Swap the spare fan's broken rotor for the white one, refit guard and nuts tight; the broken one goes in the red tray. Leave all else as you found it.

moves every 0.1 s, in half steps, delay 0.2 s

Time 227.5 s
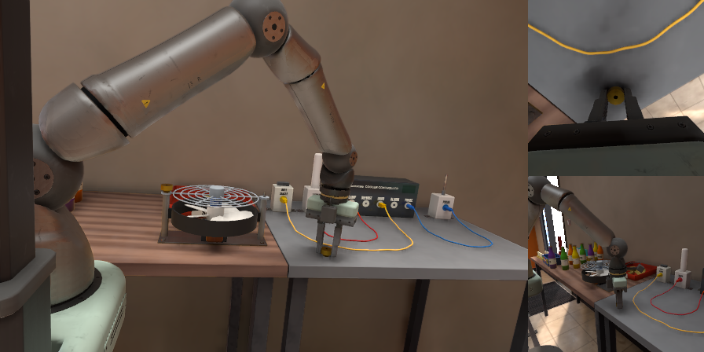C510 R545580455500600501592500460025e494466403

hold
R500480500
R500458500
R500432500500494500500
R500416500498482501500
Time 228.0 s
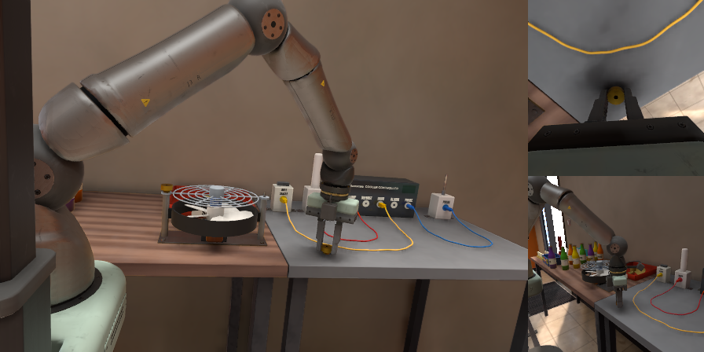C510 R545575455500600501592500460025e492464402

R496414501498448501500
R491426504500414500500
R486436505500402500500
R479444508500400500500e496484468
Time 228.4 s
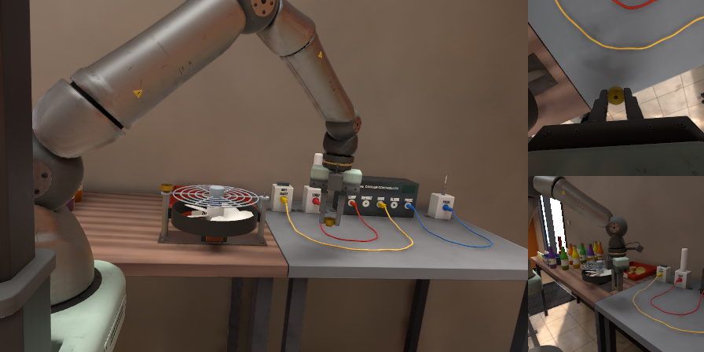C510 R544559455500600500599500488025e489459398

R471452514500400500500e496486471
R464462515500400500500e493488478
R453472520500398500500e492488483
R445480523500400500500e493490488
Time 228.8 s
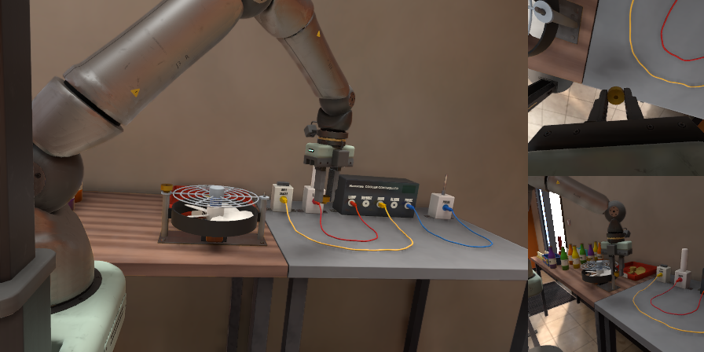C510 R538546458500600500573500569025e487454390

R438490527500400500500e496492491
R429498528500400500500
R427500529501400502500
R428502531501400502500
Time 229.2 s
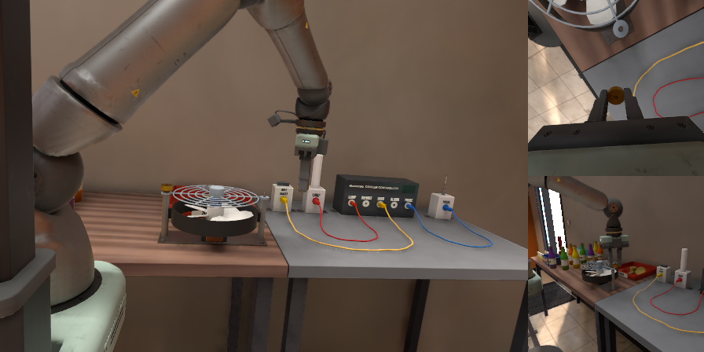C510 R524544463501600500503500600025e485452388

R434504529500404500500
R441506524500412500500
R458508517498432501500
R477508510500456500500
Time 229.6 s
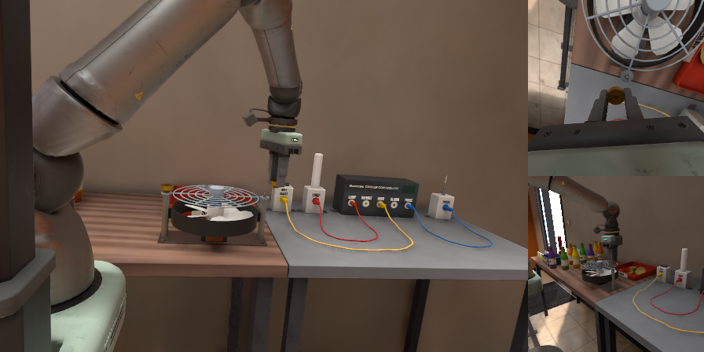C510 R510544469500600500441500581025e486452388

R489506506501478502500
hold
hold
hold
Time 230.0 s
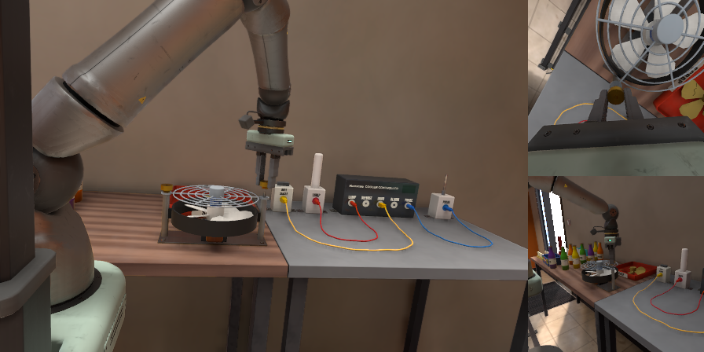C510 R506546471500600500420500560025e487453389

R500504500
R500510500e507506500
R500512500499500498500e508508501
R502512499
R500512500
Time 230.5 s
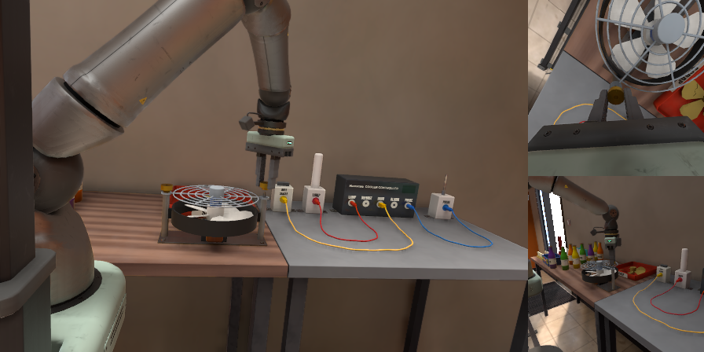C510 R506547471500600500421500561025e488455389

R501512502
R501510502
R500506500
hold
